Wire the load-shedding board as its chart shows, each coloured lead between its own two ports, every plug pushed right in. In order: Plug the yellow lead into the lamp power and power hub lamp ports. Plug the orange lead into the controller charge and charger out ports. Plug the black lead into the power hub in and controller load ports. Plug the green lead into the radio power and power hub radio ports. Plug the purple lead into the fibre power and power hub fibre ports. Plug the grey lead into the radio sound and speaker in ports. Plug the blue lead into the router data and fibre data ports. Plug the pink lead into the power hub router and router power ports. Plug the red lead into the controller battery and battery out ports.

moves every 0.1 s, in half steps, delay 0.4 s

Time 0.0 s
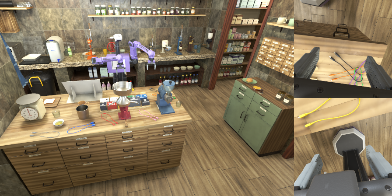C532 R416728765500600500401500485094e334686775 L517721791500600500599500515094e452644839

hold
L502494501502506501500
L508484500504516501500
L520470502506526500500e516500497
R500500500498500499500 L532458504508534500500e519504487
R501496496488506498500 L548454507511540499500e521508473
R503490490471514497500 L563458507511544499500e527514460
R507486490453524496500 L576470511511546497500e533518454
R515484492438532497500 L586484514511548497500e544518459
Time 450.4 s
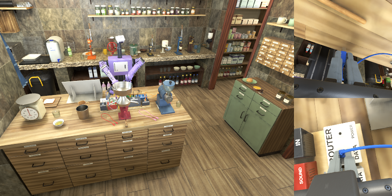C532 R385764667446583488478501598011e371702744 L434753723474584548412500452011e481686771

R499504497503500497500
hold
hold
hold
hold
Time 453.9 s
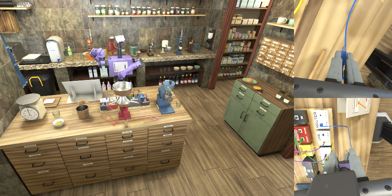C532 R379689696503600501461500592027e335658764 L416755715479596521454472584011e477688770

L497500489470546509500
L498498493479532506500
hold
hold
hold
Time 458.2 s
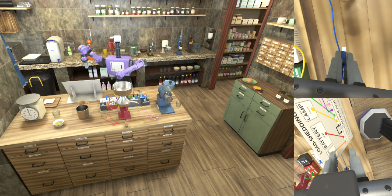C532 R323688719507600500501500600027e307658797 L408757711473596503511500599011e490684754

L561500505501486498500 B500500475
L561500505500486500500 B500500475
L561500505502486501500 B500500475
L561498505500486500500 B500500476
R502498501 L561500505501486498500 B500500476
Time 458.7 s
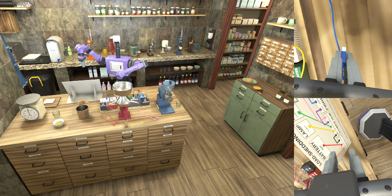C532 R312688727507600499510500600027e303658807 L408757711473596503512500599011e493685751

R503498499 L561500505500488500500 B500500476
L559500506501488498500 B500500477
R503500499 L557500505500488500500 B500500478
R503500499 L557500505501488498500 B500500478
R503500499 L557500505500488500500 B500500478
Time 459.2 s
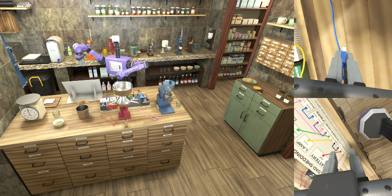C532 R302688736506600499519500598027e300658816 L409757711473596503511500599011e495687749

R501500498 L555500505500488500500 B500500479
R501500496500498500500 L553500504500488500500 B500500480
R503500497 L551500503501488498500 B500500481
R503500497 L551500505501488498500 B500500481
R503500497 L549500505503490499500 B500500482
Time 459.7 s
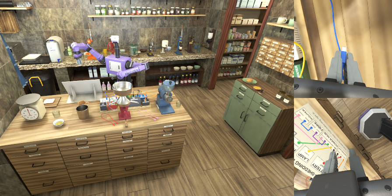C532 R294688744506600498527500596027e299658825 L410757711472596503510500599011e498691748

R503500497 L545498504500490500500 B500500483
R503500497 L545500504500490500500 B500500484
R504500495500498500500 L542500505500490500500 B500500485
R504500495 L541500504501492498500 B500500486
R506500495 L539500504501492498500 B500500487
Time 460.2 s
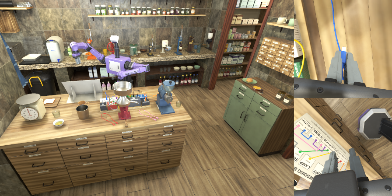C532 R287688752506600498533500594027e298658831 L411757711472596503509500600011e500698747

R504500495 L534500504501492498500 B500500488
R503500497 L532500504500492500500 B500500489
R503500497 L530500503500494500500 B500500490
R504500495500498500500 L529500503500494500500 B500500491
R504500495 L527500502 B500500492
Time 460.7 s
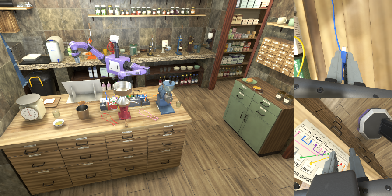C532 R284688757506600497537500593027e298658836 L412757711473596502508500600011e502707748

R504500495 L524500503500494500500 B500500493
R504498495 L520500502 B500500494
R504498493500498500500 L518500503501496498500 B500500496
R506498494 L516500503501496498500 B500500497
R506500494 L512500502
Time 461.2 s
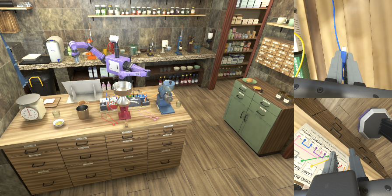C532 R281688760506600497540500592027e298658839 L414757711472596502507500600011e502715749

R504500495 L510500501
R504500495500498500500 L508500500500498500500
R504500495 L506500500
hold
hold
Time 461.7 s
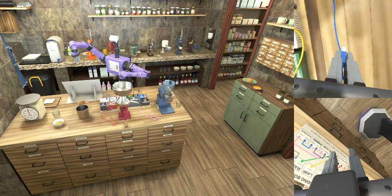C532 R281688760506600497540500592027e299658839 L416757711473596502506500600011e503720750

hold
hold
L500484494499496489500
L501466484499492477500
L501444469498490466500
L499430458500488460500
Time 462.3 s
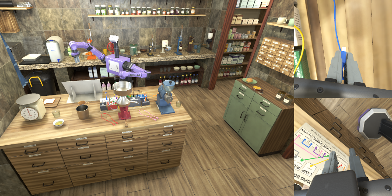C532 R282688760506600497539500592027e299658838 L417757711473596501505500600011e503721751

L492422445501488456500
L487420435502486454500
L477428426502486454500
L469438419502486454500
L460454414502486453500
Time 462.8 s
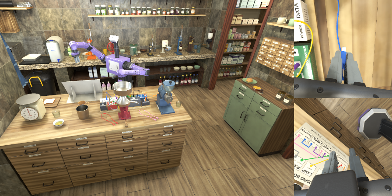C532 R282688760506600497539500592027e299658838 L417750707488599500500500600011e498707744

L455468410502486453500
L446488410504486455500
L442508411504486455500
L440536418504488459500
L443562428503490463500
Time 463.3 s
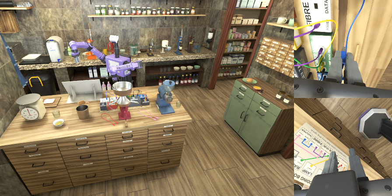C532 R282688760506600497539500592027e299658838 L413736692520598503490499599011e473680734

L456584446
L472596462500498487500
L490586478
L502572488
L506552495
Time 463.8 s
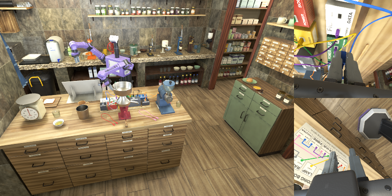C532 R282688760506600497539500592027e299658838 L401739675549587511479499598011e433680728

L506538500
L504522501
hold
hold
hold
